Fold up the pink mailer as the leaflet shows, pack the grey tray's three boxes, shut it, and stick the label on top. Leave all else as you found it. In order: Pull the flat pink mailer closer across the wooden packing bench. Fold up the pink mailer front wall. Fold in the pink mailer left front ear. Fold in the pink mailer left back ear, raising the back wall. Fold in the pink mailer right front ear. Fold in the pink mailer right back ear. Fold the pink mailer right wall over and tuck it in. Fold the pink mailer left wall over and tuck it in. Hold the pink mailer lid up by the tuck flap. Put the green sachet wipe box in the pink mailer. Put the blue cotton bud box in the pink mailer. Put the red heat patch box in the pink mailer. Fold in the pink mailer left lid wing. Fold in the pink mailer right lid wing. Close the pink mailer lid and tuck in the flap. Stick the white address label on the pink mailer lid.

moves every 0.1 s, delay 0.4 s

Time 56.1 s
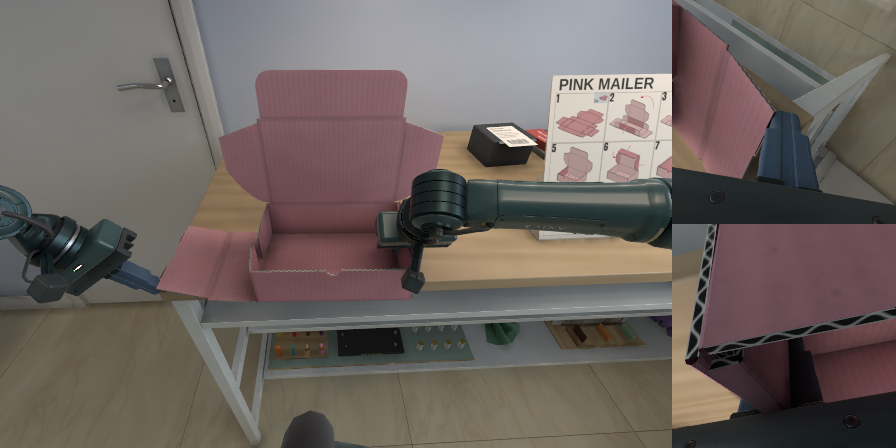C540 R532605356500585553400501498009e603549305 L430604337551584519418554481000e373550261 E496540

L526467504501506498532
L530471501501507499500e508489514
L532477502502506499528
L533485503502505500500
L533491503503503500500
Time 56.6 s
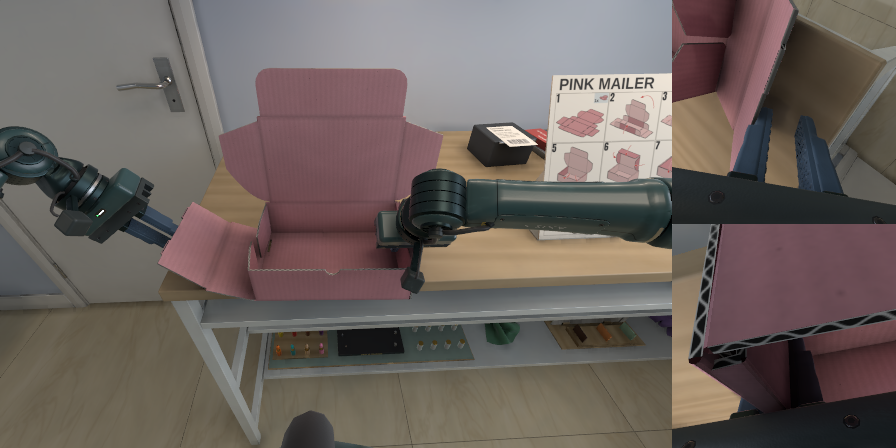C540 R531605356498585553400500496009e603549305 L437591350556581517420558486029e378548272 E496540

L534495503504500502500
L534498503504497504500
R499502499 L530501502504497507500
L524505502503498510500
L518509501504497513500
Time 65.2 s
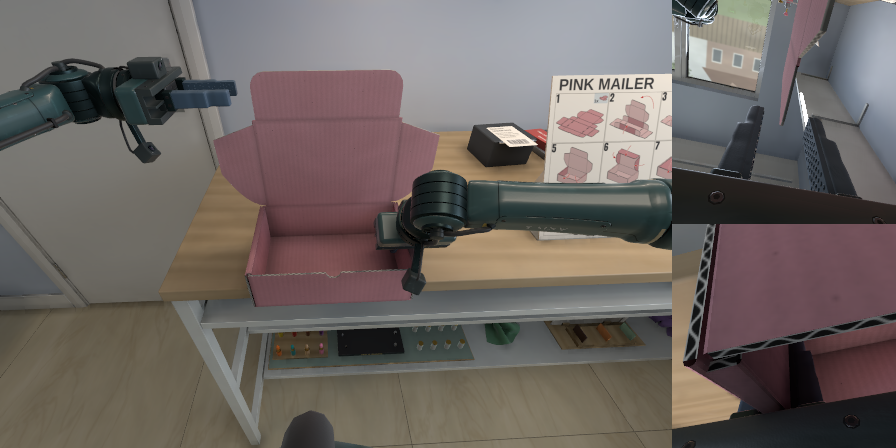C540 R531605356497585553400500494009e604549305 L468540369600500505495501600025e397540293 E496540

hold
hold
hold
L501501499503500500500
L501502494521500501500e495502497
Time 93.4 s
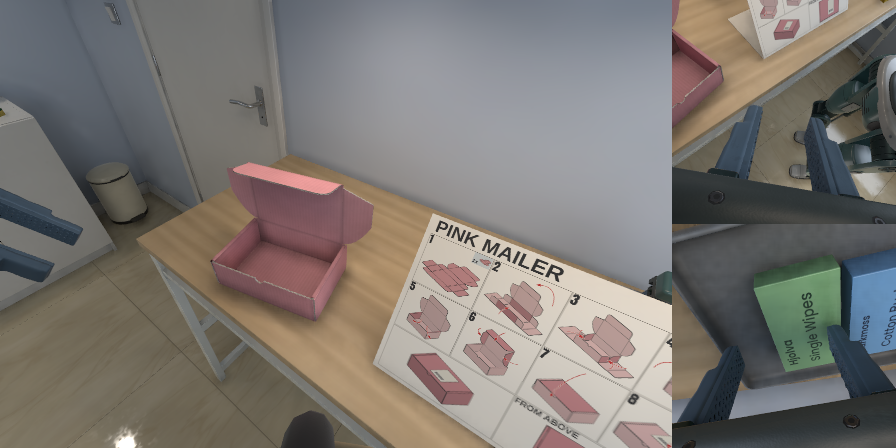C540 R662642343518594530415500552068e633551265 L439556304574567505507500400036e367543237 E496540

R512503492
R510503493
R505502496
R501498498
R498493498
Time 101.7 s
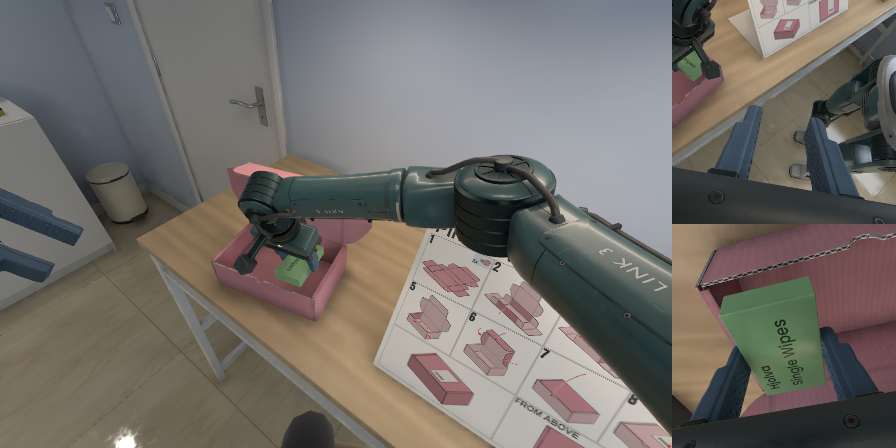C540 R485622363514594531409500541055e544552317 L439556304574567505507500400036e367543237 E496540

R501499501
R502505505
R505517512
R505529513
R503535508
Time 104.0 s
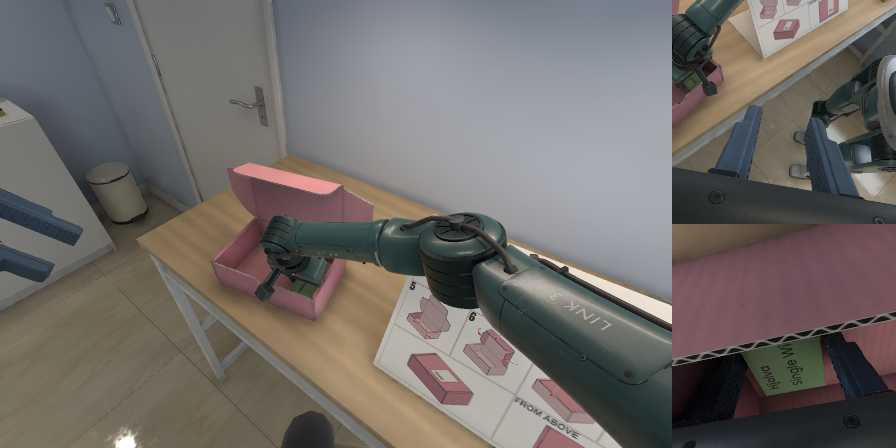C540 R487644368514594531408500540063e538565313 L439556304574567505507500400036e367543237 E496540

R497449461
R507449460500501500500
R520448466500502500500
R533449475
R542451482499501500500
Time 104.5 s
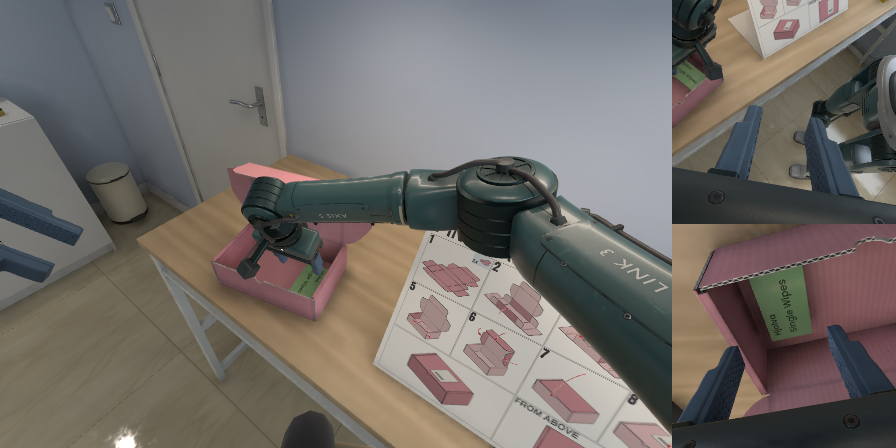C540 R485618357514594532408500540068e547548317 L439556304574567505507500400036e367543237 E496540

R547453488499502500500
R551455491
R554459494499501499500
R557463496499501499500
R560469500499502499500
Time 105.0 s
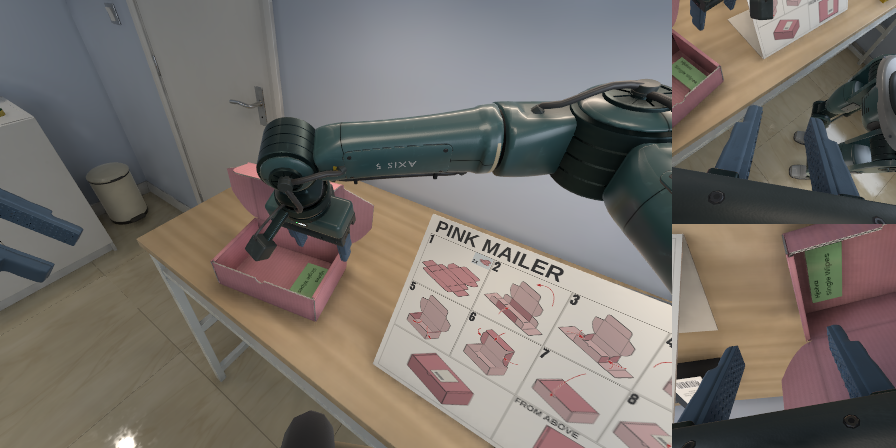C540 R503590344514594532410499543068e569532317 L439556304574567505507500400036e367543237 E496540

R564475503
R566482506
R567488508500501500500
R567495509500502500500
R568499511e538511464
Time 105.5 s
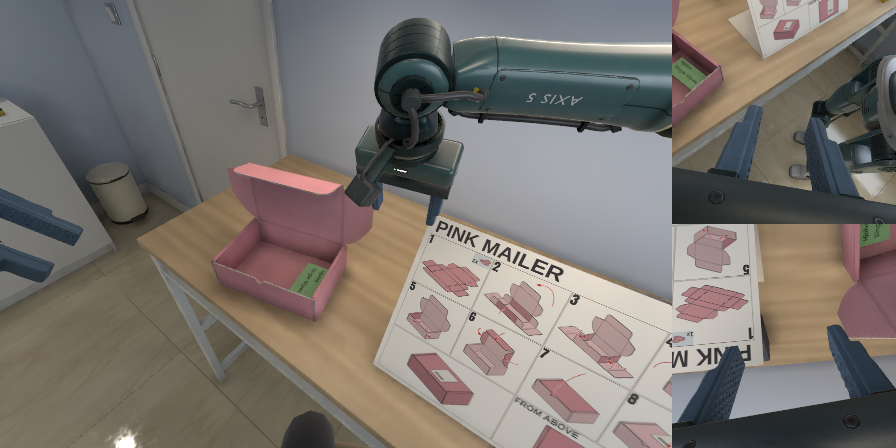C540 R534572343515594531411500545068e598525305 L439556304574567505507500400036e367543237 E496540

R567505511500502499500e533511464
R566509509e528513465
R565517506e524516466
R563523505500502500500e521517467
R560530502
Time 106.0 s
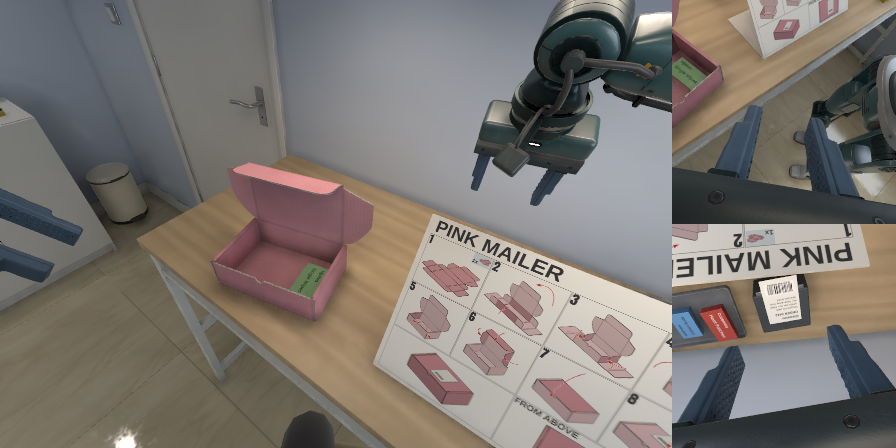C540 R570569348515594530412499547068e621531286 L439556304574567505507500400036e367543237 E496540

R557536499500501499500
R554541497500501499500
R551544496
R548546496501502500500
R546549495
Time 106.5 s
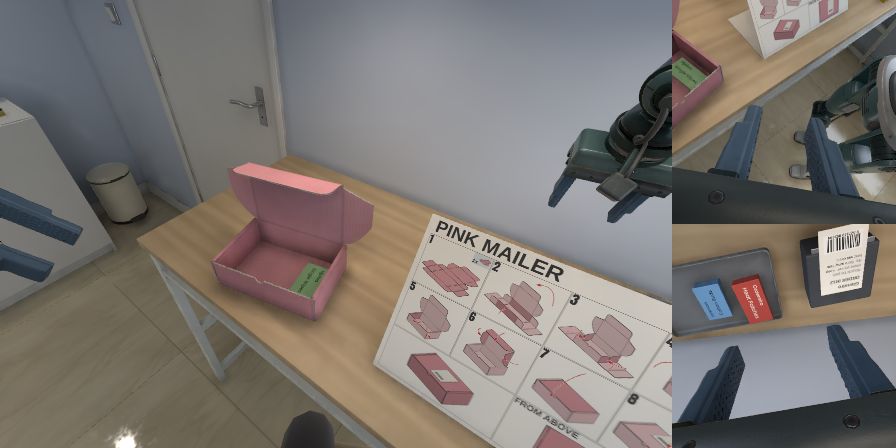C540 R604583349516594530413500549068e632540268 L439556304574567505507500400036e367543237 E496540

R542552496500501499500
R537556496500501499500
R529560498500501500500
R521559499500501500500
R511537499
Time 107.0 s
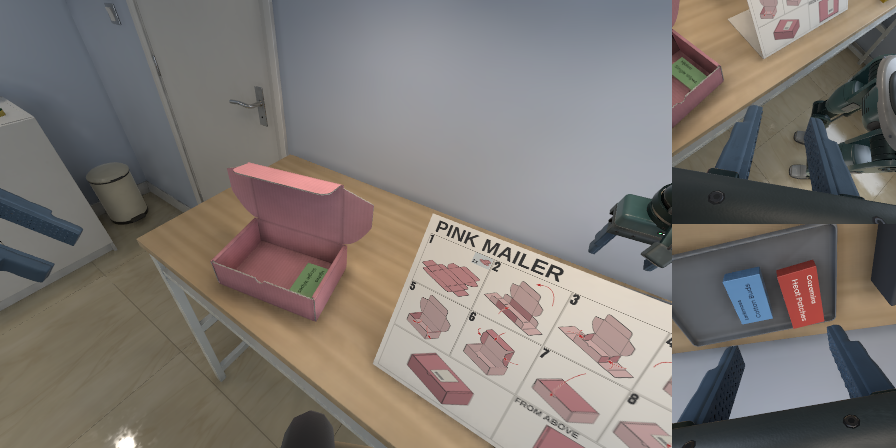C540 R630609347517594530414500551068e635545258 L439556304574567505507500400036e367543237 E496540

R503512500
hold
hold
R499500500
hold
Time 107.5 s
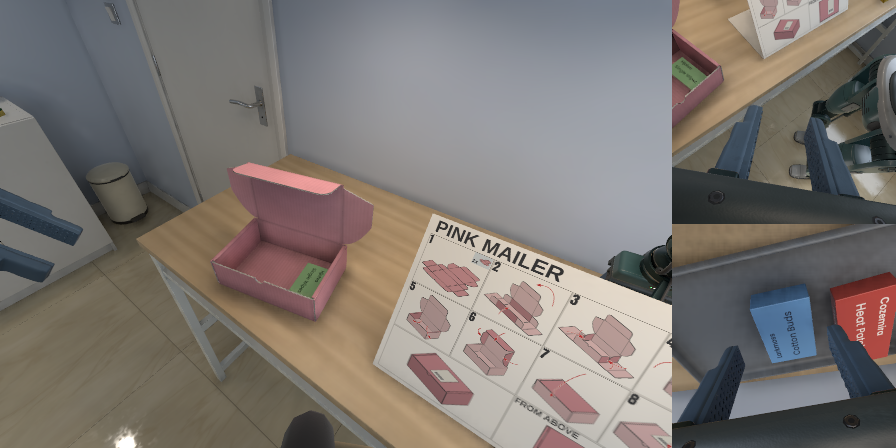C540 R640632346518594529414500552068e634548262 L439556304574567505507500400036e367543237 E496540

R502505504498501502500e498497510
R507515512494501504500e491502526
R509521517493501504500
R507526514
R505523510
R504520505
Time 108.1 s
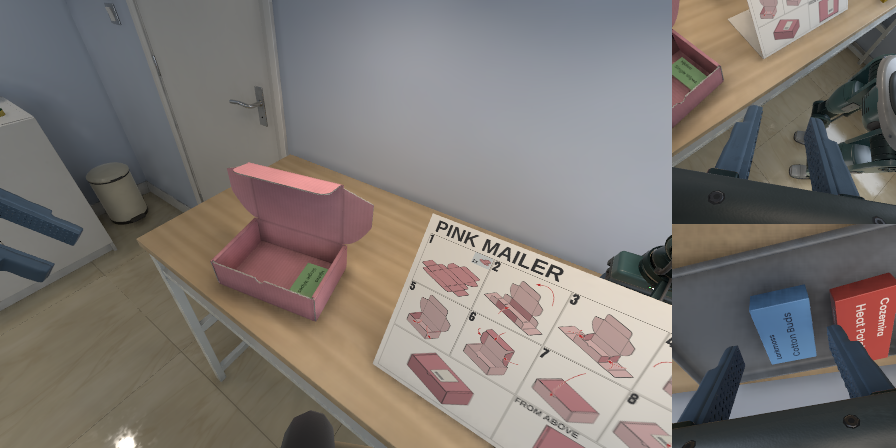C540 R641633347516595527415500552068e632548268 L439556304574567505507500400036e367543237 E496540

R502513503
R501506501
hold
hold
R500500500500500500497
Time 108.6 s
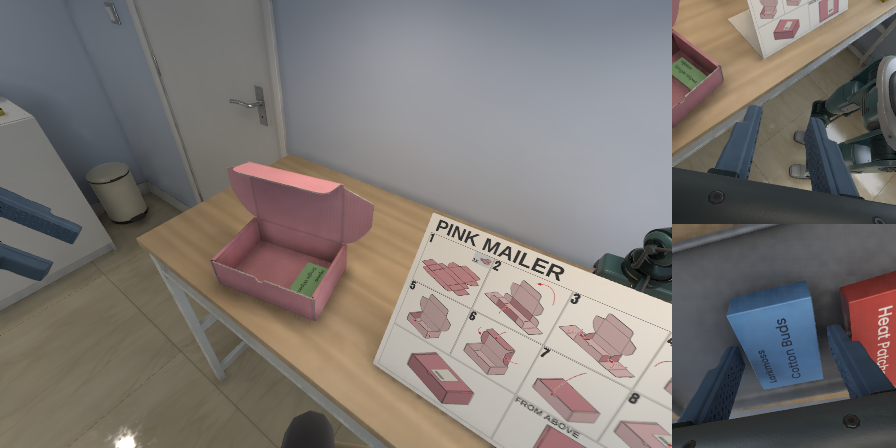C540 R644645353514597522415500553068e627553278 L439556304574567505507500400036e367543237 E496540

R500500500
R500500500500500500497
hold
R500500500500500500497
hold
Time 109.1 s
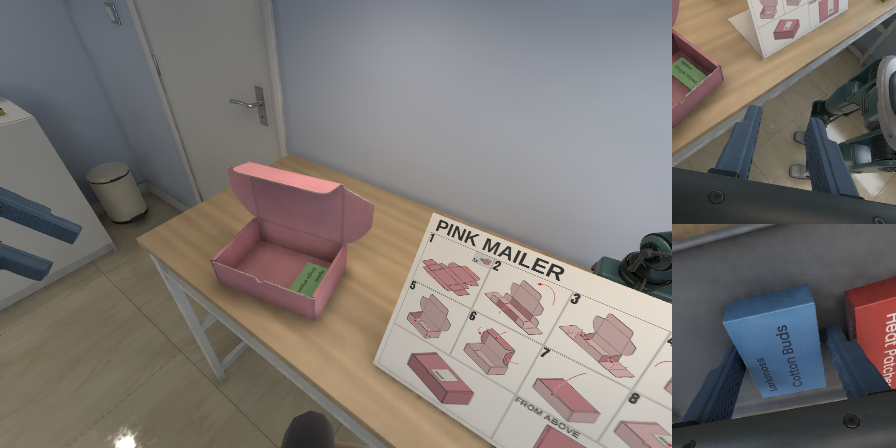C540 R644646353514597522415500553065e627554278 L439556304574567505507500400036e367543237 E496540

R500500500500500500497
hold
R500500500500500500497
hold
R500500500500500500497
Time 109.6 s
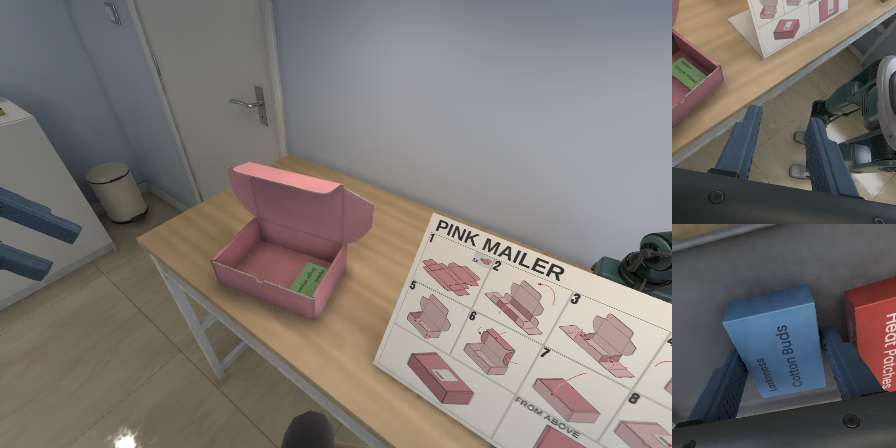C540 R644646353514597522415500553056e627554278 L439556304574567505507500400036e367543237 E496540

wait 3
R500493500
R500485500
R499476501
R498468501
R493454504500499501500
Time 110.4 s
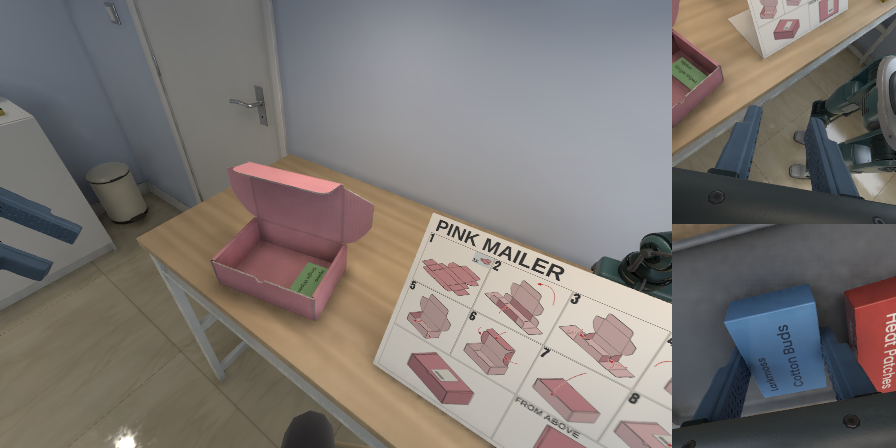C540 R644645353514597522415500553054e627553277 L439556304574567505507500400036e367543237 E496540

R489441507
R480436507500499500500
R472439504500498500500
R463443502e500484497
R456448500500499500500
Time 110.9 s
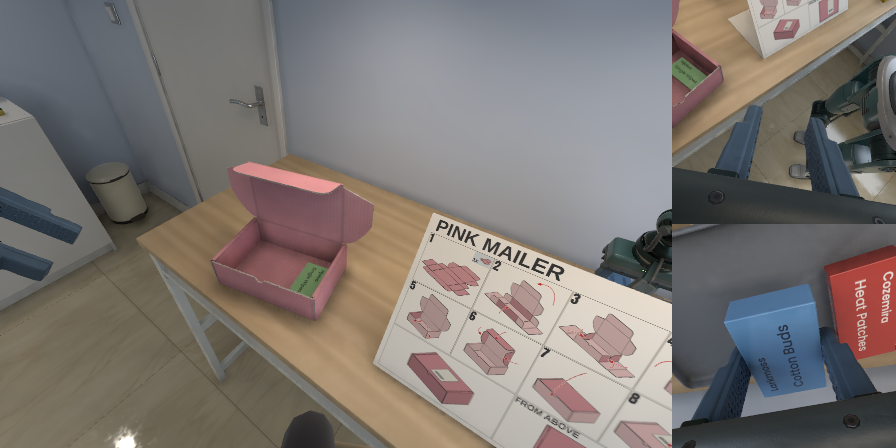C540 R642627355513597522415499552054e630547271 L439556304574567505507500400036e367543237 E496540

R451453498
R449456497499499500500
R447457497499498500500
R445459497
R442463495500498500500
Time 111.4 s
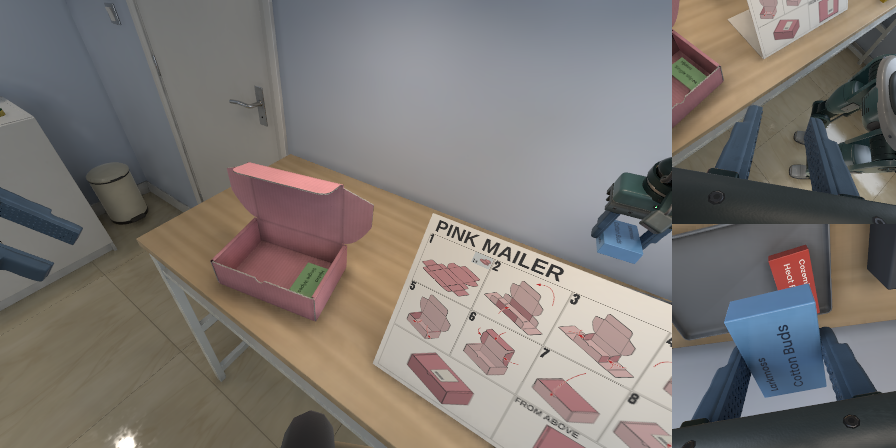C540 R623596356513596523414499550054e631540270 L439556304574567505507500400036e367543237 E496540

R440467494
R438473492500499501500e482481524
R437479490499499501500e479480525
R435486489499498500500e476483527
R433492488500498500500e472485529
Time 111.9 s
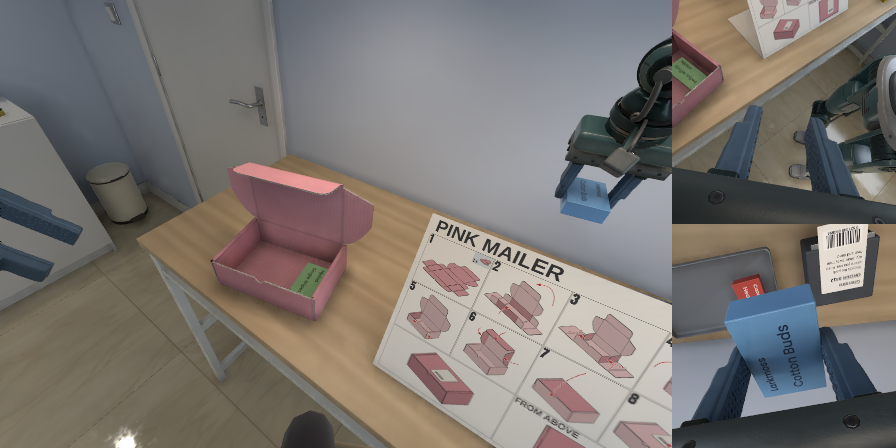C540 R594574354513596523412500548054e625533280 L439556304574567505507500400036e367543237 E496540

R433498487e468486529
R434504487500499501500e464488529
R434510489500498501500e461492529
R435515490e456495529
R437522493499498501500
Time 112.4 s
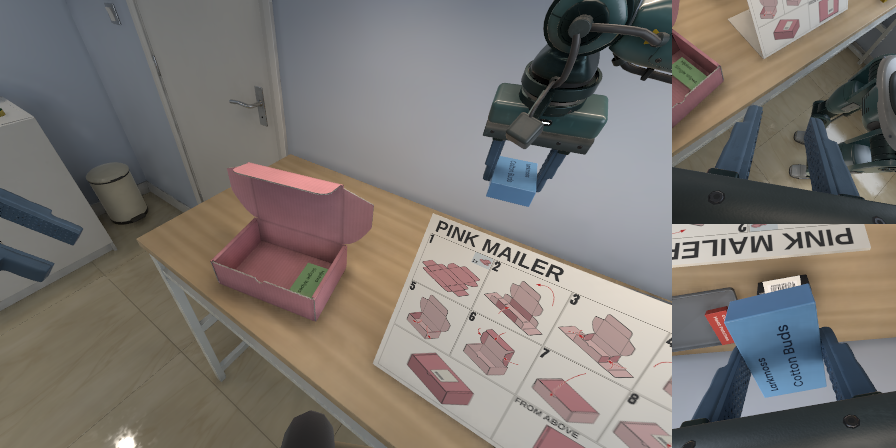C540 R558565348512596524411500546054e611523295 L439556304574567505507500400036e367543237 E496540

R439530495
R443538499500499500500
R447543502501499500500
R450546503500498501500
R453549504500498501500
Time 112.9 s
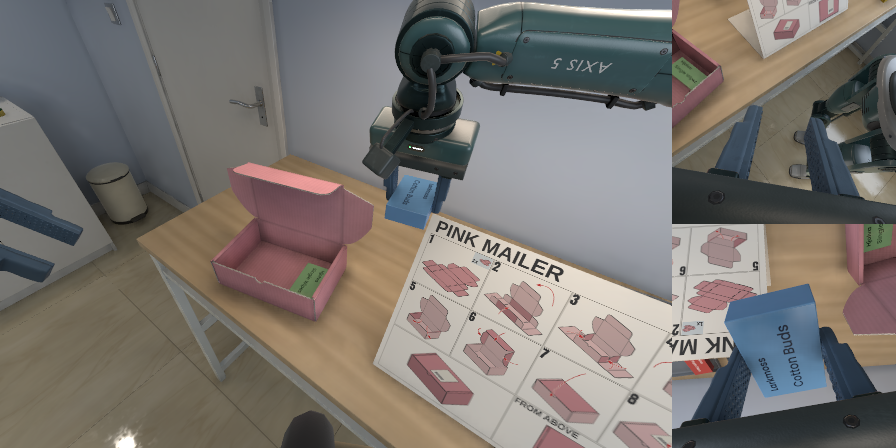C540 R524573343511597523410500543054e587522310 L439556304574567505507500400036e367543237 E496540

R453550505
R456546505
R473528503501499501500
R492510502
hold
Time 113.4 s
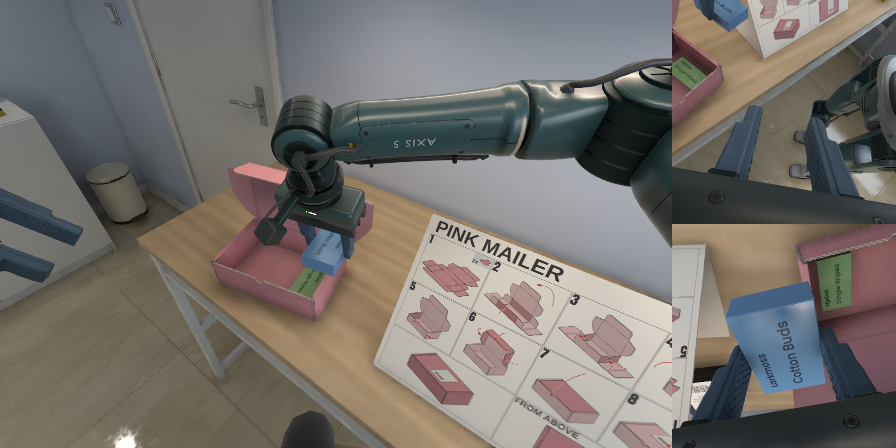C540 R495598343511597523409501541054e560535318 L439556304574567505507500400036e367543237 E496540

hold
hold
hold
R501499501
hold
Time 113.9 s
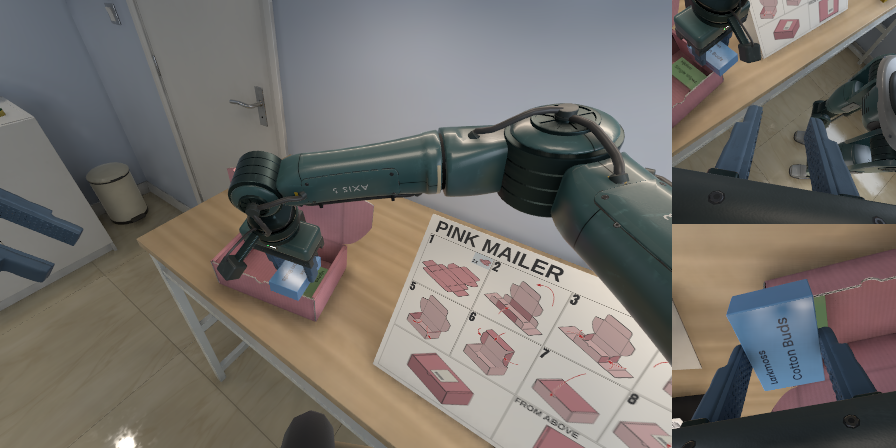C540 R486608344510597524409499541054e552540318 L439556304574567505507500400036e367543237 E496540

R500499501
hold
hold
hold
B502502500
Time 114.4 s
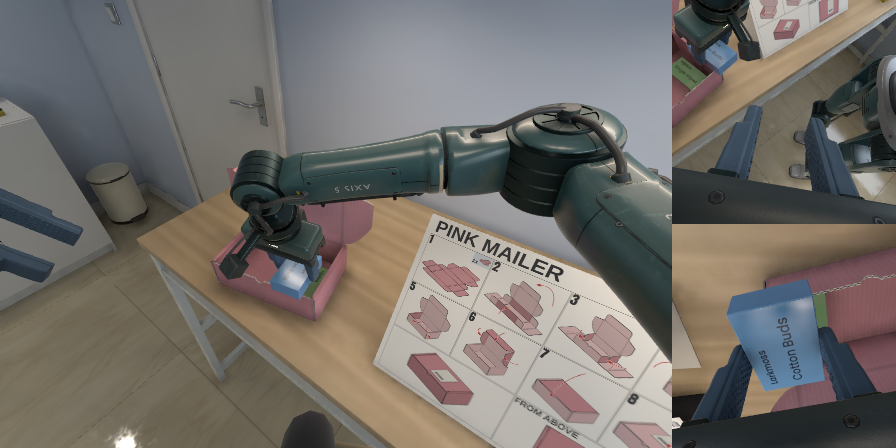C540 R486608344510597524409499541054e553539318 L439556304574567505507500400036e367543237 E496540

B508508500
B516516499
B524524499
R499501502499500499500 B529529498
B530530498
B527528499
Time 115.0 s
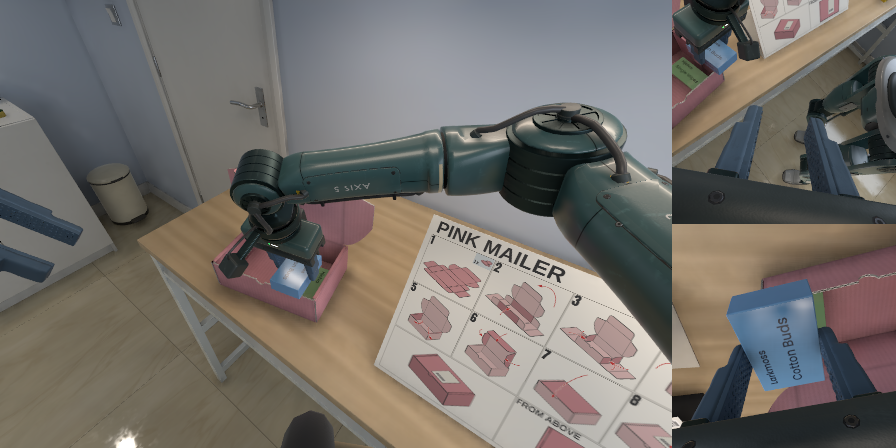C540 R486607345510596524409499540054e551539320 L439556304574567505507500400036e365543238 E496540

B523523499
B516516499
B507507499
hold
R501499498
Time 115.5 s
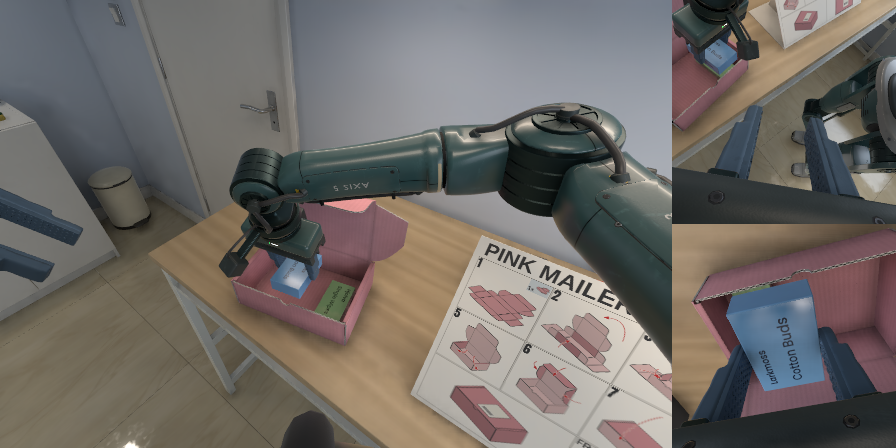C540 R486608345511597523409500540054e552539319 L439556304574567505507500400036e366543238 E496540

hold
hold
hold
hold
R506520512500499500500
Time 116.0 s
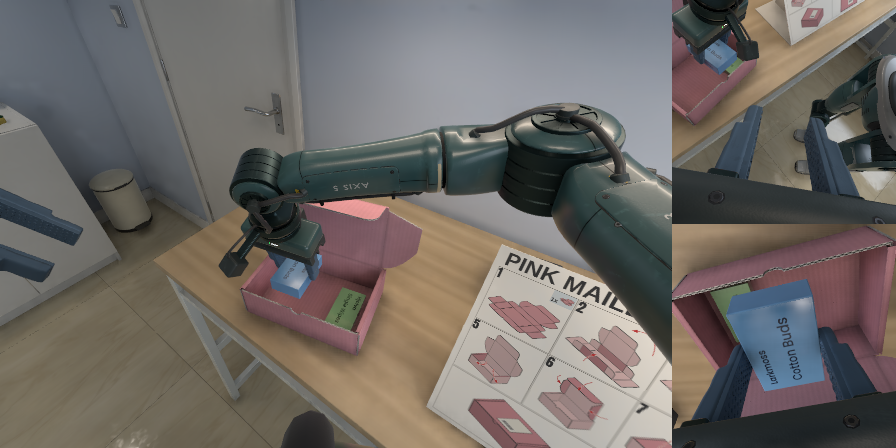C540 R486608345511597524409500541054e552539318 L439556304574567505507500400036e367543237 E496540

R510541523
R512548525
R509544520
R505541513
R503539507
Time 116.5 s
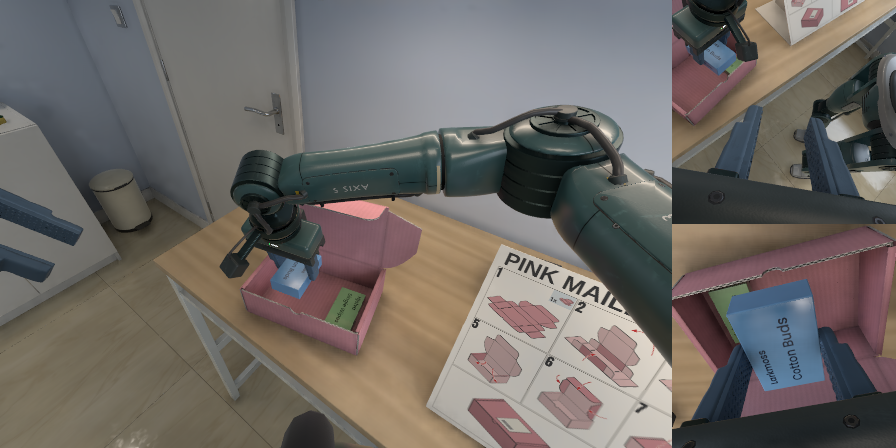C540 R488614348511597524408500540054e553545319 L439556304574567505507500400036e367543237 E496540

R502535504
R501531502
R500523501
R500515500500500500508
R500507500
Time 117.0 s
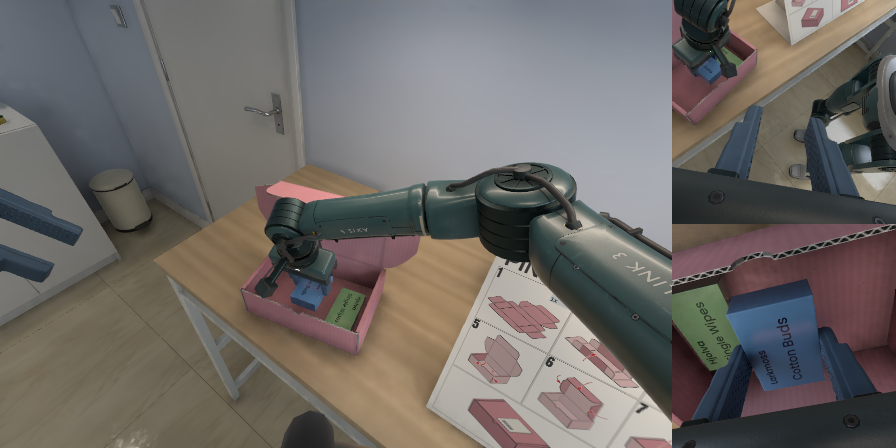C540 R491637356511597523408500540054e550557317 L439556304574567505507500400036e367543237 E496540

hold
hold
hold
hold
hold
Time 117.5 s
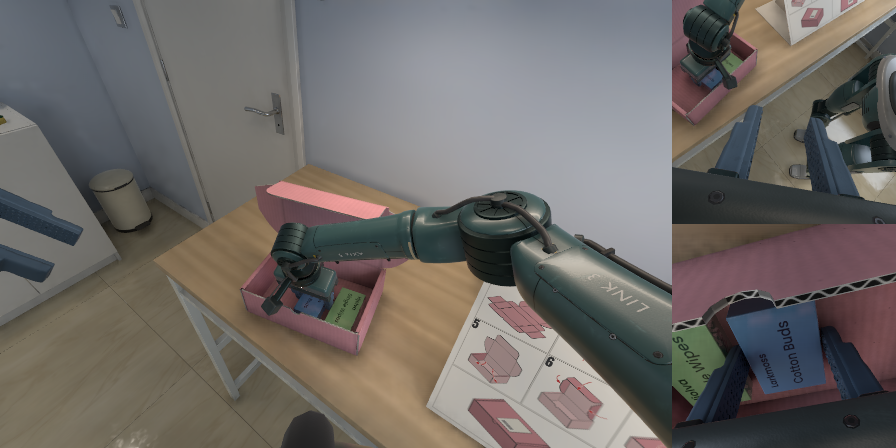C540 R491646356510597524408500539062e548562316 L439556304574567505507500400036e367543237 E496540

hold
hold
R500500499
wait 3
R499485499
R498469497
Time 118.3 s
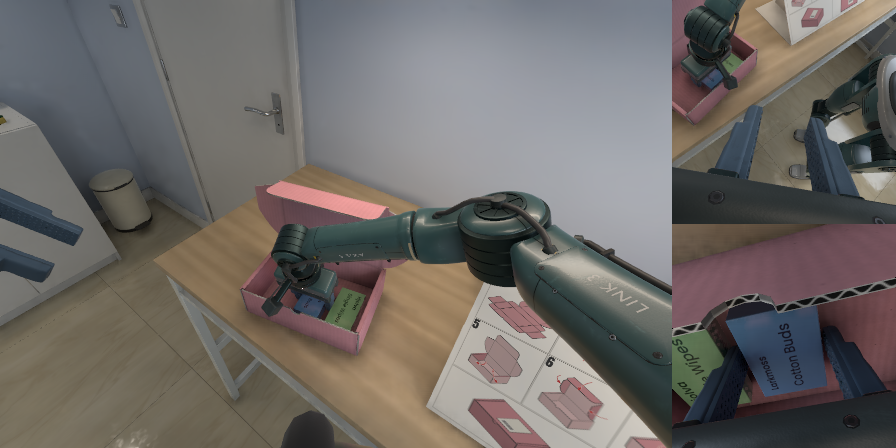C540 R491646356510597524408500539062e548562316 L439556304574567505507500400036e367543237 E496540

R497455494
R496449487500500500509
R496447474
R498449461
R510450459501500499500
R525451464
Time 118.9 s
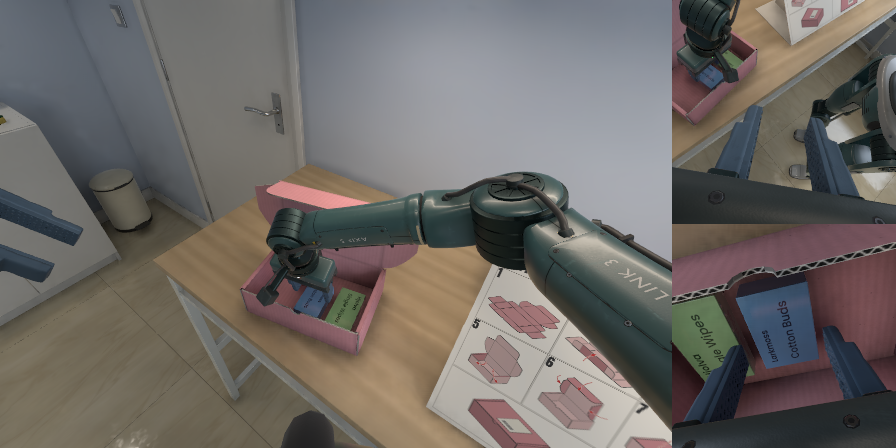C540 R490631354510597524408500540062e552551318 L439556304574567505507500400036e367543237 E496540

R539454473500501500500
R548457480500501500500
R554460484500501499500
R556462486
R558463488500501499500
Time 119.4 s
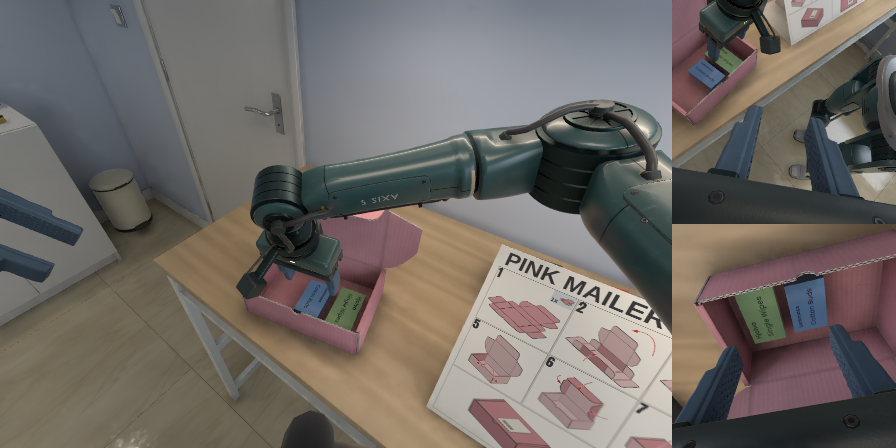C540 R497604335510596525408499539071e567534318 L439556304574567505507500400036e367543237 E496540

R559464490e557486468
R561468493500500499500e556490462
R563472497500501499500e554498458
R565477502500501499500e551505454
R567481506500501499500
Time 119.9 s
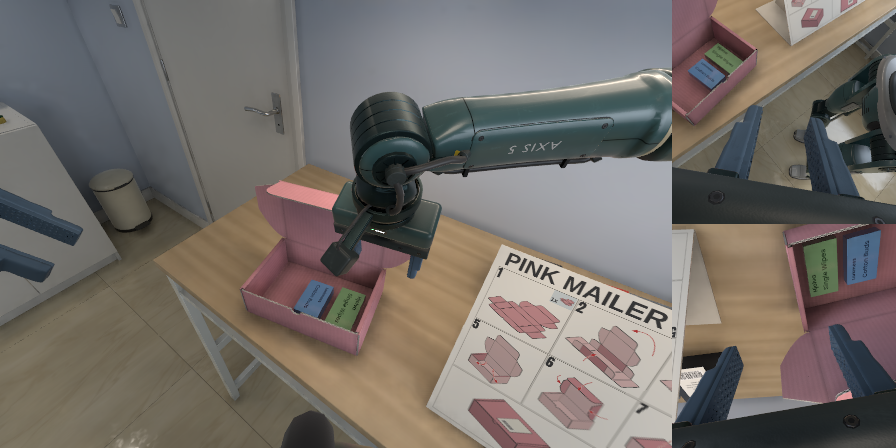C540 R526582327511596526409499541071e598524305 L439556304574567505507500400036e367543237 E496540

R567488511
R568493516501501499500
R568500519
R568506520
R566514519500501499500
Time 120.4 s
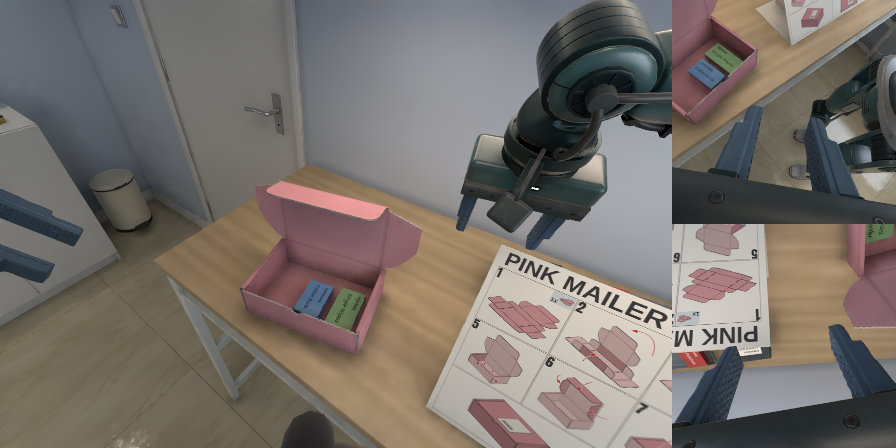C540 R560569328512596527409499542071e624528281 L439556304574567505507500400036e367543237 E496540

R564521517
R561529515501501499500
R559536513
R555543510
R551548508501500499500
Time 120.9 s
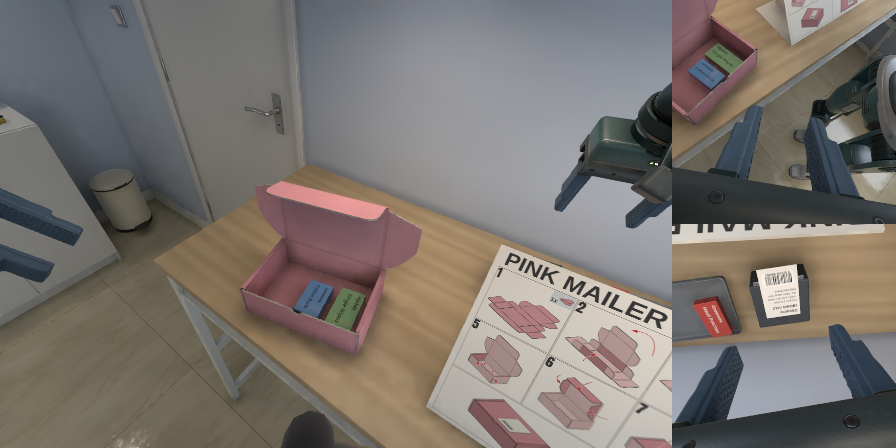C540 R595572337512595528409499542071e633539263 L439556304574567505507500400036e367543237 E496540

R548552507501501498500
R546555506
R541558505501500499500
R536561504
R530564503501501499500
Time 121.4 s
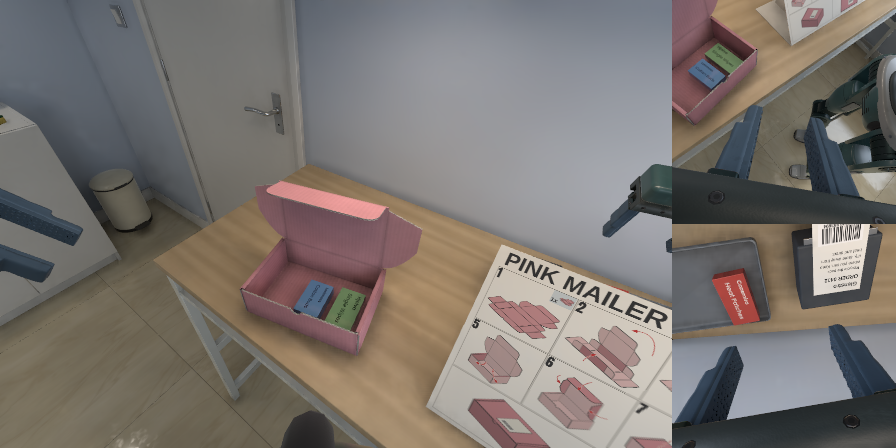C540 R625593343513595529410499543071e636544254 L439556304574567505507500400036e367543237 E496540

R524561501e496504519
R513540500e498502514
R505515500501500500500e499500505
hold
hold
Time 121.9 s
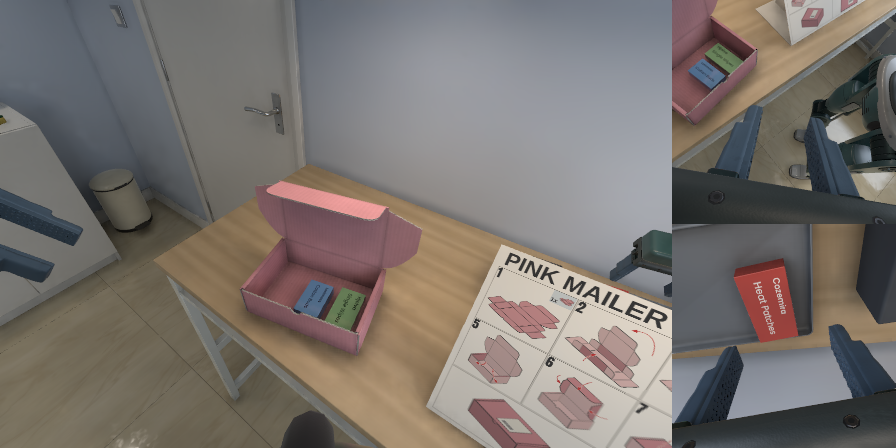C540 R644625345515594530410500544071e634547259 L439556304574567505507500400036e367543237 E496540

hold
hold
hold
R499501500
hold
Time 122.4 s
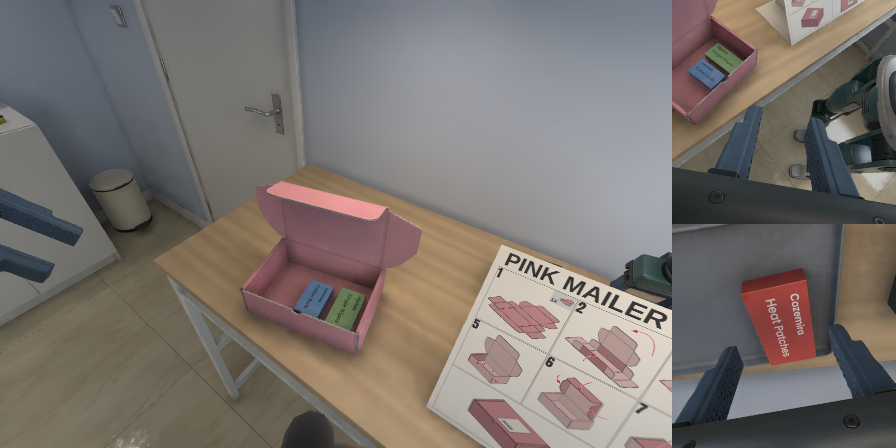C540 R646631345515594531410500544071e634547261 L439556304574567505507500400036e367543237 E496540

hold
hold
R504510507498501501500
R508520513497501501500
R508525515498501501500
R506525512
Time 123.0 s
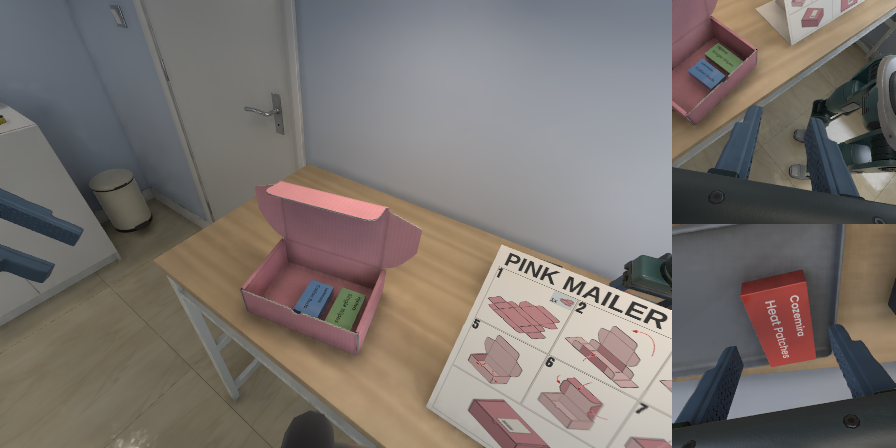C540 R646632345515594531410500544071e634547261 L439556304574567505507500400036e367543237 E496540

R504522507
R502517504
R501509502
hold
hold
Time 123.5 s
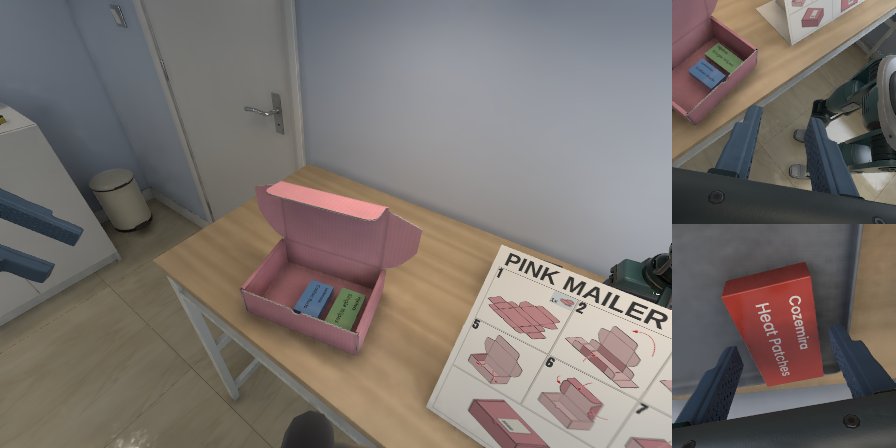C540 R650644351514595528411500545071e629551274 L439556304574567505507500400036e367543237 E496540

R500499500500500500497
R500500500
R500500500500500500497
hold
R500500500500500500497
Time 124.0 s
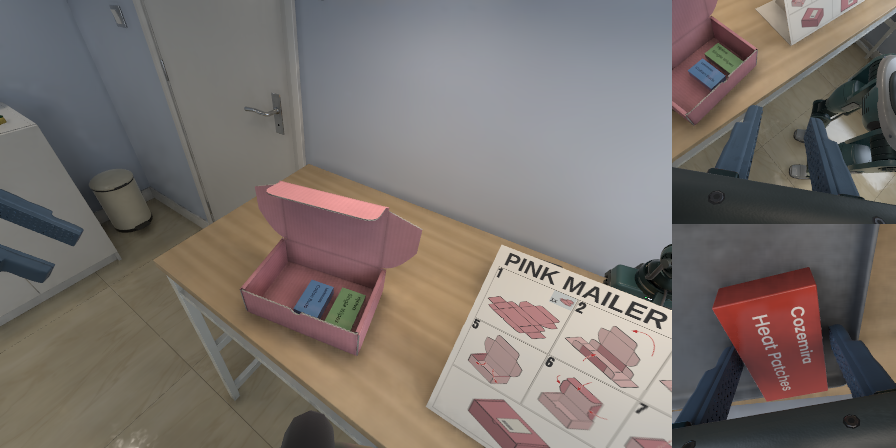C540 R650646351514595528411500545069e628553275 L439556304574567505507500400036e367543237 E496540

hold
R500500500500500500497
hold
R500500500500500500497
hold
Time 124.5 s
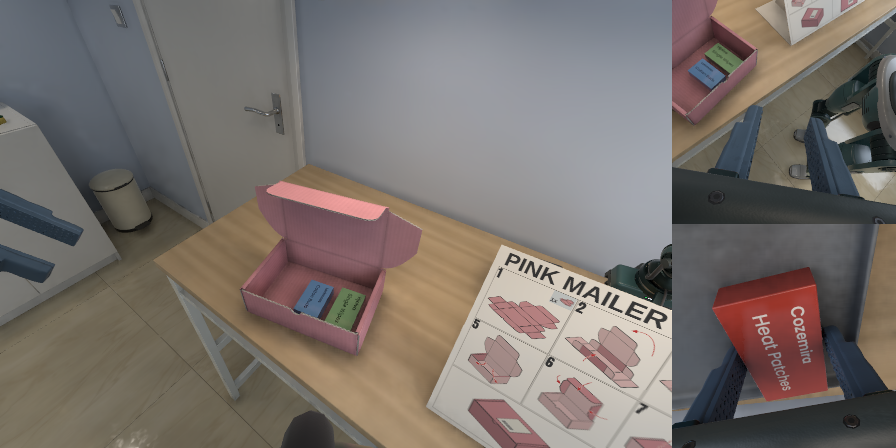C540 R650646351514595528411500545063e628553275 L439556304574567505507500400036e367543237 E496540

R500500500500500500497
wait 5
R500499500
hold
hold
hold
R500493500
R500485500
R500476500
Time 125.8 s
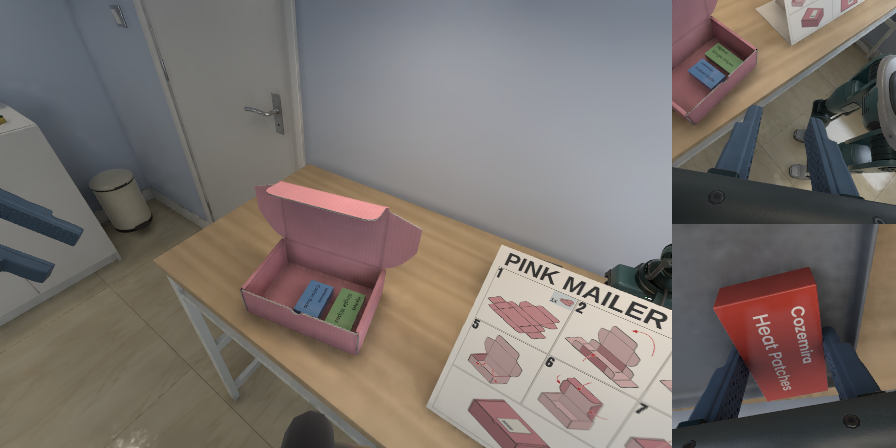C540 R650646351514595528411500545057e628553275 L439556304574567505507500400036e367543237 E496540

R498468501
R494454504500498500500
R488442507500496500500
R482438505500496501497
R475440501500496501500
